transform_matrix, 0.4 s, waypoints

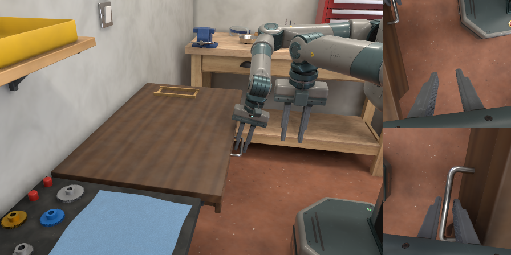R 573 119 721, 18 0 -98, 98 0 18, 22. L 425 356 911, 0 -10 -99, -100 1 0, 35. Base. Camera 541 1190 1333, 19 -88 -45, -98 -21 1
right matrix: -0.004 0.984 0.179 0.573 1.000 0.004 -0.001 0.119 -0.001 0.179 -0.984 0.721; gripper: 0.022
left matrix: -0.009 -1.000 -0.002 0.425 -0.995 0.009 -0.104 0.356 0.104 0.001 -0.995 0.911; gripper: 0.035
base: 0.000 0.000 0.000

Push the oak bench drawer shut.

right matrix: -0.004 0.984 0.177 0.564 1.000 0.004 -0.003 0.120 -0.003 0.177 -0.984 0.764
